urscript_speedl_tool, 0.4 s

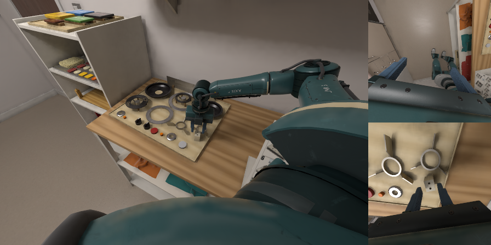R 63 492 434, 0 100 0, 98 0 -17, 38. L -413 71 0, 0 100 0, 83 0 56, 110. Base. Head -34 46. Camera 564, 0 72 70, 100 0 0

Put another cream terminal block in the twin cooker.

speedl(in_tool([0.001, 0.004, 0.011, 0.00, 0.00, 0.04]), a=5) # right
rq_move(167) # right
speedl(in_tool([0.000, 0.000, 0.000, 0.00, 0.00, 0.00]), a=5) # left
rq_move(0) # left
set_base([0.000, 0.000, 0.000])
set_head([0.00, 0.00])
